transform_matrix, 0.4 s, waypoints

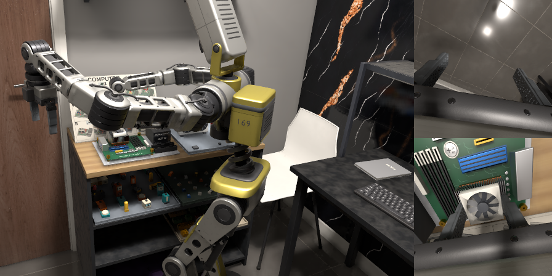R 555 -84 85, 0 0 -100, 64 77 0, 57. L 432 444 332, 0 0 -100, -92 38 0, 110. Base. Camera -400 1227 798, 34 -84 -41, -91 -40 7
right matrix: -0.769 0.639 -0.003 0.555 0.639 0.769 0.001 -0.084 0.003 -0.002 -1.000 0.085; gripper: 0.057
left matrix: -0.381 -0.925 -0.001 0.432 -0.925 0.381 0.000 0.444 0.001 0.001 -1.000 0.332; gripper: 0.110
base: 0.000 0.000 0.000

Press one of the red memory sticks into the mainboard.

right matrix: -0.770 0.638 0.006 0.555 0.638 0.770 -0.004 -0.085 -0.007 0.001 -1.000 0.090; gripper: 0.072
left matrix: -0.388 -0.921 0.001 0.432 -0.921 0.388 -0.002 0.444 0.002 -0.002 -1.000 0.332
